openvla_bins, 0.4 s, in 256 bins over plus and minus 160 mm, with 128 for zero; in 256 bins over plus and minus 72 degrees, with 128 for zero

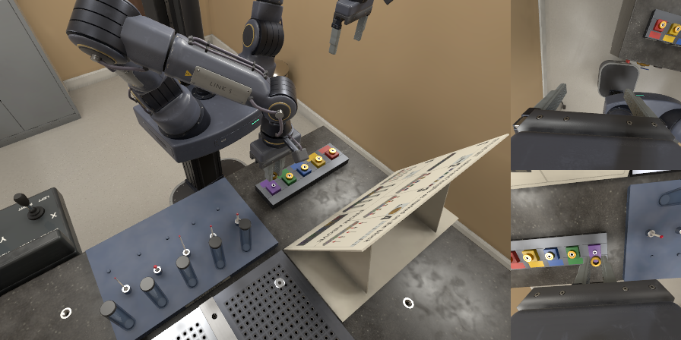R 45 8 739, 0 64 76, -82 44 -37, 19. L 266 -376 870, 0 64 77, -74 52 -43, 110. Base. Camera 664, 0 -64 -77

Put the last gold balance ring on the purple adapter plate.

130 130 132 128 128 128 0 128 128 128 128 128 128 255 128 128 128
